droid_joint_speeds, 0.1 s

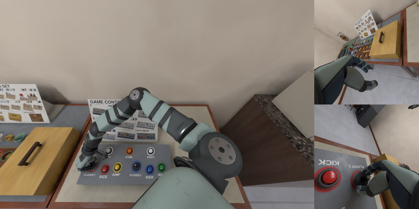R joints 93 1 60 83 23 -9 -92, 436 132 880, 0 0 -100, 2 100 0, 36, tips 13 14 105, 20 63 105, 5 62 105, -8 35 49. L joints 74 110 134 126 78 -4 -59, 340 464 1113, 0 0 -100, -98 -17 0, 34, tips 13 -16 105, 20 -62 105, 5 -62 106, -8 -34 55. Torso joints 787. Base. Head -42 49. Camera 112 -49 1517, 48 -44 -76, -67 -74 0

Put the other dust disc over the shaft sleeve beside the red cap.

[-0.03, -0.01, -0.03, -0.03, -0.03, 0.00, -0.02, 0.74, 0.000, 0.000, 0.000, 0.000, 0.000, 0.000, 0.000, 0.000, 0.000, 0.000, 0.000, 0.000, 0.00, 0.00, 0.00, 0.00, 0.00, 0.00, 0.00, 0.58, 0.000, 0.000, 0.000, 0.000, 0.000, 0.000, 0.000, 0.000, 0.000, 0.000, 0.000, 0.000, 0.000, 0.000, 0.000, 0.00, 0.00, 0.00]
